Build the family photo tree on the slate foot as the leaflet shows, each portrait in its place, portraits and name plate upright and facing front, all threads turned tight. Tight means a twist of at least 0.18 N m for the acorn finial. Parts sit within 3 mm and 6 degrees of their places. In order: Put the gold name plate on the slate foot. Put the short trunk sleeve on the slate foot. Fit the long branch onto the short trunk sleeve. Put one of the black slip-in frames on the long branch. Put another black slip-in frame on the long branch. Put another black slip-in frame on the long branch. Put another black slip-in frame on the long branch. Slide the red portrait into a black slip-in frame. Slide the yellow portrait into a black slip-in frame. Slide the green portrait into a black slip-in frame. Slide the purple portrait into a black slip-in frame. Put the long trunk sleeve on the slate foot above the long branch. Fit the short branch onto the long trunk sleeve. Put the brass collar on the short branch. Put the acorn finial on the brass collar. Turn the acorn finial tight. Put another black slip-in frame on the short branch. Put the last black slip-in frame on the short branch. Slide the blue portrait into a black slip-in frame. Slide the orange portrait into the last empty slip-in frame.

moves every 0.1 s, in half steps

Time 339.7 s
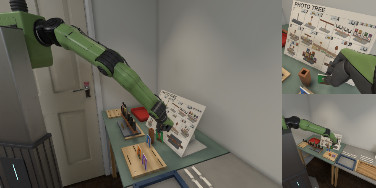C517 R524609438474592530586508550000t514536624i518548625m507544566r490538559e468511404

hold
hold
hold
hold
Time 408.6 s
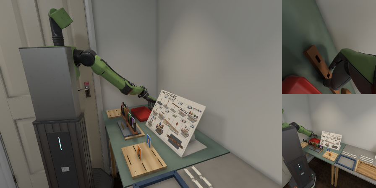C517 R526635578511584447594508533012t515528624i515567625m507544568r490541560e469567531

R500498500m500500497r500501497
R500486500e500486500
R500470500t503528489i505472489m500500497r500501498e500468500
R500452500t502520494i504480494m500501498e501456498
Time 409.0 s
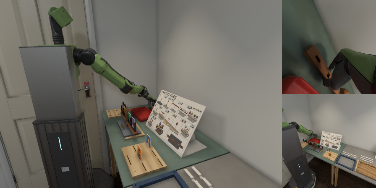C517 R526632578511584447594509533012t515528624i515567625m507544564r490542557e469564531

R498444499t501514496i502485496m500501498r500501499e502454497
R500442500r500501499e503452495
R500448500e502454497
R501452498t501515496e501454498
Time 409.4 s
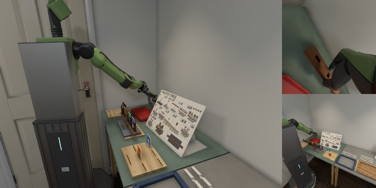C517 R526620578512584446594508533013t515527624i515567626m507545562r490543555e470554531

R500454497e501456498
R498456499e500456500
R498468499e497458500
R500484500
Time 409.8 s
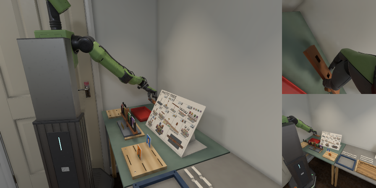C517 R526612578511584447594509533013t515527624i515567626m507545562r490543555e469544531

hold
hold
hold
hold
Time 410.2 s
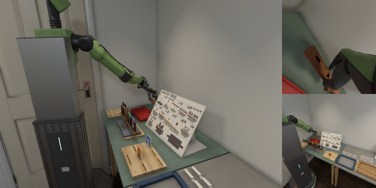C517 R526612578511584447594509533013t515527624i515567626m507545562r490543555e469544531

B500500499
B500500491
B500500476
R501500498 B500500462
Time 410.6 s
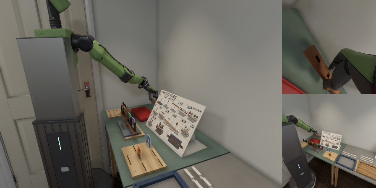C517 R528611574509584446595509530013t515527624i515567626m507545562r490543555e470544528

R502500497 B500500459
B500500470
hold
R495498504
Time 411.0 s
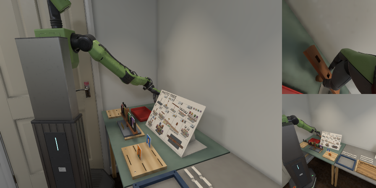C517 R536612559505584446597509522013t515527624i515567626m507545562r490543555e473543519

hold
hold
R501498498
hold
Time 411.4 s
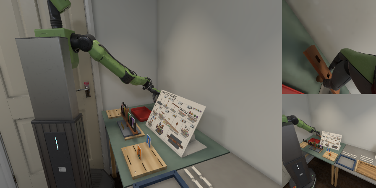C517 R535611560505584446597509522013t515527624i515567626m507545562r490543555e473544520

hold
hold
R500502500
R500510500e500510500
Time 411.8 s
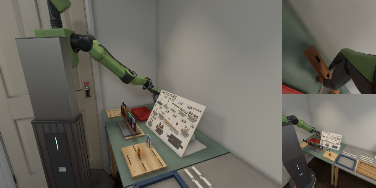C517 R535611560505584446597509522013t515527624i515567626m507545562r490543555e473544520

R498516499e500518500
R498514499e500518500
hold
hold
